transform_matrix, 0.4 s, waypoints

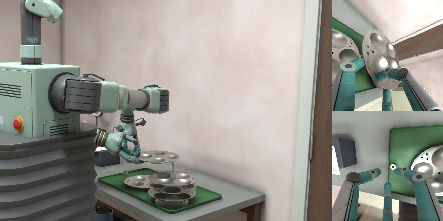R 579 104 117, 20 22 -96, -63 -72 -29, 36, tips 0 -26 146, 22 13 147, -23 13 147. L 459 -95 168, 60 -75 -30, 19 -23 95, 52, tips 0 -19 123, 34 -24 147, -34 -24 146. Base. Camera -832 -1182 594, 79 60 -15, 61 -79 2
right matrix: 0.749 -0.633 0.197 0.579 -0.663 -0.717 0.216 0.104 0.004 -0.293 -0.956 0.117; gripper: 0.036; thumb: 0.000 -0.026 0.146; index: 0.022 0.013 0.147; middle: -0.023 0.013 0.147
left matrix: 0.780 0.190 0.596 0.459 0.626 -0.229 -0.745 -0.095 -0.005 0.955 -0.298 0.168; gripper: 0.052; thumb: 0.000 -0.019 0.123; index: 0.034 -0.024 0.147; middle: -0.034 -0.024 0.146
base: 0.000 0.000 0.000

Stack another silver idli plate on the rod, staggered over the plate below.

right matrix: 0.748 -0.633 0.197 0.579 -0.663 -0.717 0.216 0.104 0.004 -0.293 -0.956 0.117; thumb: 0.000 -0.025 0.146
left matrix: 0.780 0.194 0.595 0.428 0.626 -0.245 -0.740 -0.171 0.002 0.950 -0.312 0.201; gripper: 0.049; thumb: 0.000 -0.026 0.115; index: 0.033 -0.017 0.147; middle: -0.032 -0.016 0.146
